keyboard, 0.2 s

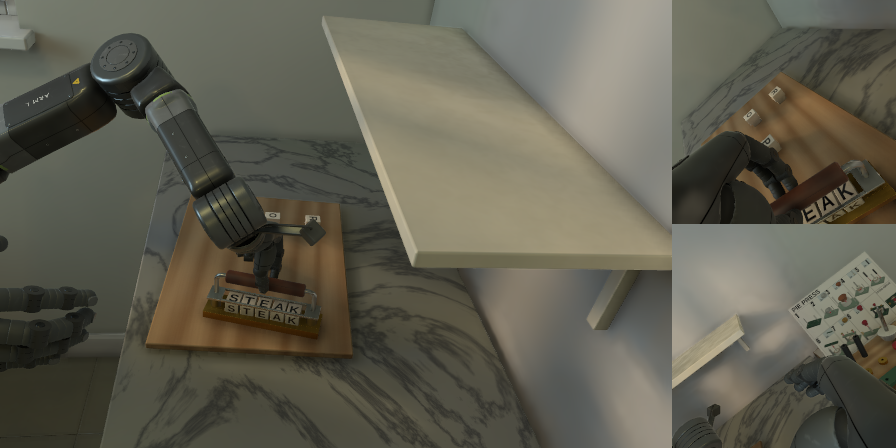R -215 343 370, 51 34 79, 84 2 -54, 96, tips 15 -12 123, 21 106 124, 4 106 125, -13 107 122, -28 104 102. L -36 593 677, 7 100 1, -16 2 -99, 15, tips 15 -32 124, 24 -62 125, 6 -62 125, -10 -43 56, -22 -42 51. Base. Camera 691, 7 57 82, 99 -13 0

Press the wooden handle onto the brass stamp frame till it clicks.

L> x3 thumb -2 24 9 index 1 -11 4 middle 1 -13 5
